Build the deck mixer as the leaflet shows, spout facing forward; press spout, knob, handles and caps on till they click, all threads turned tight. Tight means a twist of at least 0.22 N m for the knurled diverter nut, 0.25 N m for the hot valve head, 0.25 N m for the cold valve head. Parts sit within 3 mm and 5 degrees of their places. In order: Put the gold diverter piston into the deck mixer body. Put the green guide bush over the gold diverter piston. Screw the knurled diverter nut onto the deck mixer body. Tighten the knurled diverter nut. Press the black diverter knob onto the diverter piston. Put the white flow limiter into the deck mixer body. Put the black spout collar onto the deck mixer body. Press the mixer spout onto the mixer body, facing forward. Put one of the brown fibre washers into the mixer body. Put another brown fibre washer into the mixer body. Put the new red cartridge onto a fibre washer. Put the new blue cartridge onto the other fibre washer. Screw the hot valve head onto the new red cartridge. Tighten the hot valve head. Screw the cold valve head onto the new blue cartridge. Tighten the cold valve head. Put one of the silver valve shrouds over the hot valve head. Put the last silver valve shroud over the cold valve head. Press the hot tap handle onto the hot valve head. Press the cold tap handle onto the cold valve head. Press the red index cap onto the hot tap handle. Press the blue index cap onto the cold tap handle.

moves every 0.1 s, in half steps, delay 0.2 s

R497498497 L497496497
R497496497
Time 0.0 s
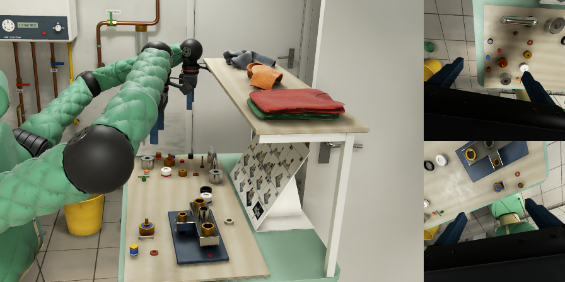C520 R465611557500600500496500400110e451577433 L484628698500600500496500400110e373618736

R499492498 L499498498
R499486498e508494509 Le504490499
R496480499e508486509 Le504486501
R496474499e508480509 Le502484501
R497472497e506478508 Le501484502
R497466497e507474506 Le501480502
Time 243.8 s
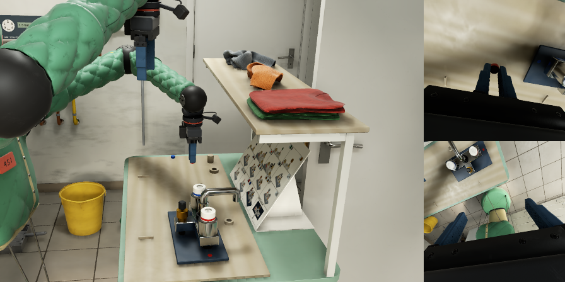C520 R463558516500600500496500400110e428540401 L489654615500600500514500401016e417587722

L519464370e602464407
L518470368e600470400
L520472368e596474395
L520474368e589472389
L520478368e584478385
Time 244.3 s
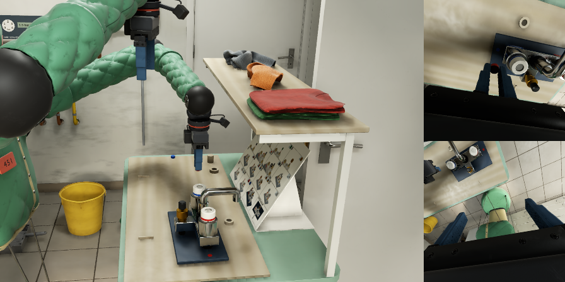C520 R463558516500600500496500400110e428540401 L494646581500600501514501401016e443576699

L517486370e578486383
L517494370e575496380
L518510376e568506382
L516526388e559516390
L510534424
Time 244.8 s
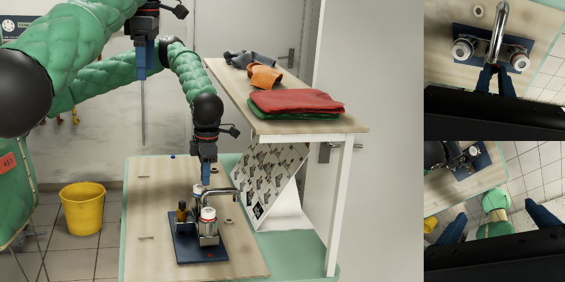C520 R463558516500600500496500400110e428540401 L500643547500600501514501401016e463569670

L504534464
L500524494
hold
hold
hold
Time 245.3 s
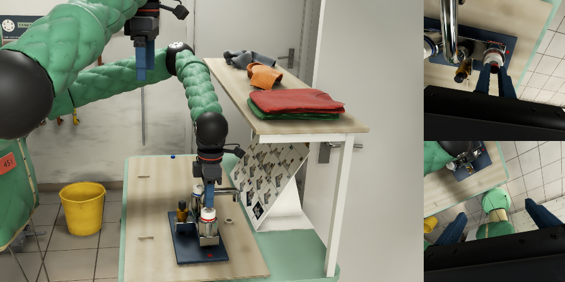C520 R463558516500600500496500400110e428539401 L502651533500600500514500401016e472572653

hold
hold
hold
L498498506
hold
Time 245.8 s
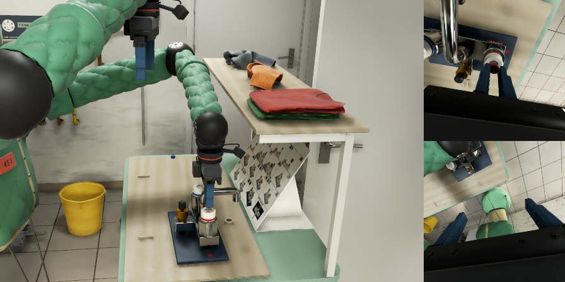C520 R463558515500600500496500400110e428540401 L502651533500600500514500401016e472572653

hold
hold
hold
L498504501
L496510499
L496514501
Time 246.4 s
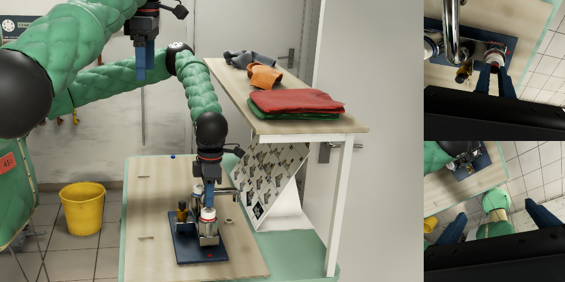C520 R463558515500600500496500400110e428540401 L502651533500600500514500401016e472572654

L498514501
L498514501
L498514501
L498520501
L498528501e507516492
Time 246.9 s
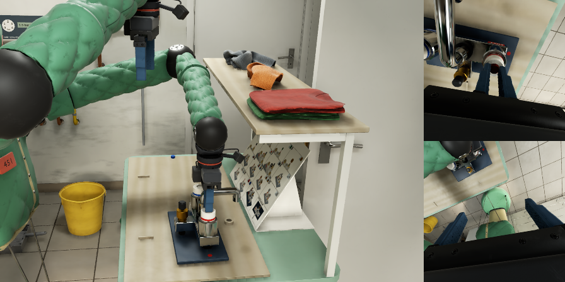C520 R463558516500600500496500400110e428540401 L502654533500600500514500401016e472574653

L498530501e507516490
Le508522494
hold
hold
L498512501
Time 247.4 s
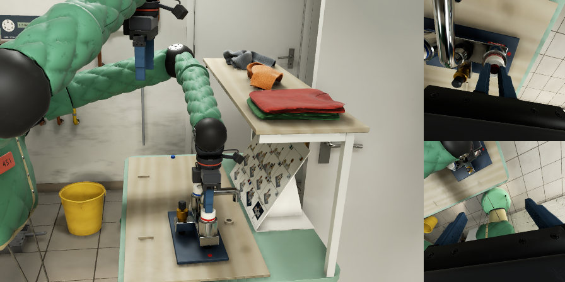C520 R463558516500600500496500400110e428540401 L502655533500600500514500401016e473574653

L498502501500500500511
L498500501
hold
hold
L498498499
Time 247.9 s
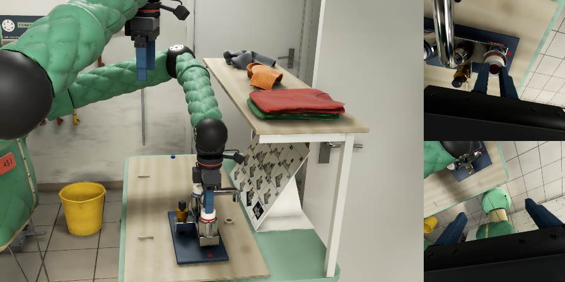C520 R464558515499600500496500400110e428540401 L502655533500600500514500401026e472574653

L498490499
L496476505500500500505
L490454533
L483440566e468480559
L476450601e453486588
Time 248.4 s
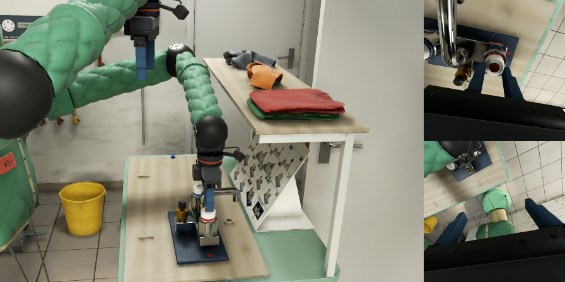C520 R463558515500600500496500400110e428540401 L502652534500600501514501401032e472573654

L470472623e444502605
L471494633e438518611
L471506633e432524609
L472512631e426528610
L471514627e425532601
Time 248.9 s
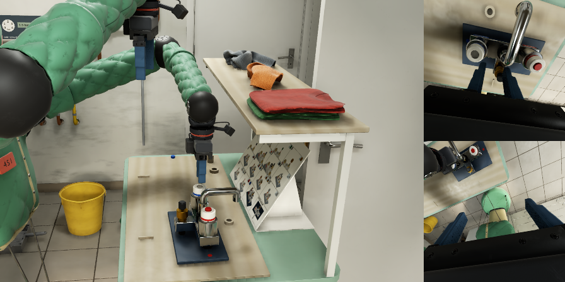C520 R463558516500600500496500400110e428540401 L496644563500600500514500401032e458570678

L470518631e416538601
L469522626e415540592
L471524629e407542589
L472524625e405542583
L471526627e401544575
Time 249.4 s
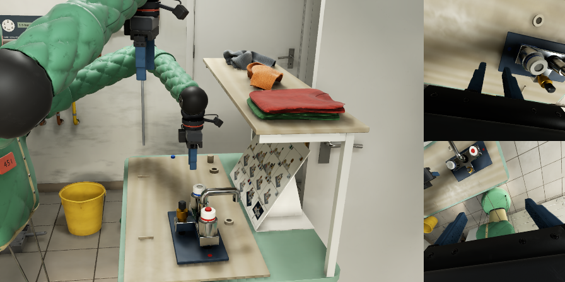C520 R463558516500600500496500400110e428540401 L489650597500600500513500401032e435579707

L471526627e399544566
L471530627
L472530623
L472532625
L472530623
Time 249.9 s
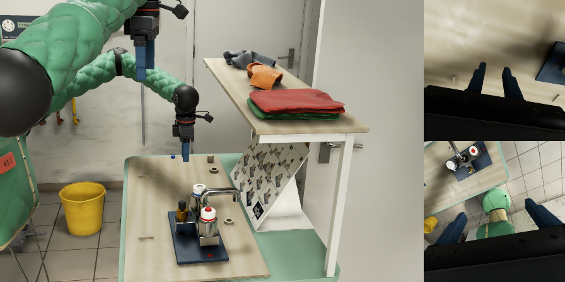C520 R463558516500600500496500400110e428540401 L482657630500600500513500401032e406590728

L472532625
L471534621
L471536621
L472536623
L472536623
